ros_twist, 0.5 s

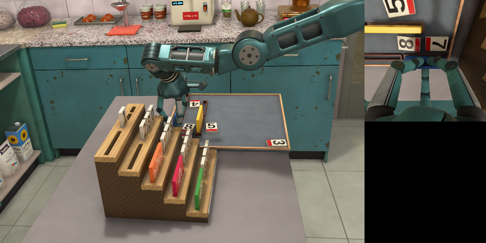R 629 27 63, 0 0 -100, 30 95 0, 12, tips 0 -13 153, 11 6 153, -15 8 153. Base. Camera 179 1066 644, 34 -82 -46, -93 -35 -6

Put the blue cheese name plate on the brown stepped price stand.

twist: {linear: {x: 0.004, y: 0.002, z: 0.003}, angular: {x: 0.00, y: 0.00, z: 0.00}}
gripper: {position: 0.000}
thumb: {thumb_x: 0.000, thumb_y: 0.017, thumb_z: -0.008}
index: {index_x: -0.022, index_y: -0.012, index_z: -0.014}
middle: {middle_x: 0.023, middle_y: -0.015, middle_z: -0.014}
cmd_vel: {linear: {x: 0.000, y: 0.000}, angular: {z: 0.000}}
